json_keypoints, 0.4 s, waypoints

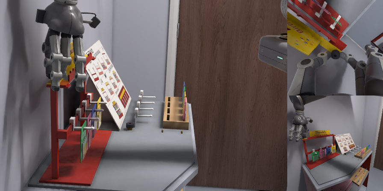R 804 146 313, 16 -4 -99, -37 93 -10, 23, tips 0 -24 175, 30 99 175, 0 23 177, -30 94 176. Base. Camera 775 1271 564, -17 -95 -27, -99 17 4
{"arm": {"points": [784.6, 150.4, 431.4, 812.2, 125.7, 315.2, 796.5, 165.6, 311.0], "thumb": [0.0, -23.6, 175.1], "index": [30.3, 98.6, 175.2], "middle": [0.0, 22.8, 177.4], "ring": [-30.3, 94.3, 176.2]}, "base": [0.0, 0.0, 0.000]}

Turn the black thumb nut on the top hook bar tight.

{"arm": {"points": [784.0, 150.4, 431.4, 819.5, 124.1, 316.7, 788.9, 167.2, 309.7], "thumb": [0.0, -30.1, 175.4], "index": [30.3, 101.8, 173.6], "middle": [0.0, 28.5, 177.6], "ring": [-30.3, 96.3, 175.2]}}
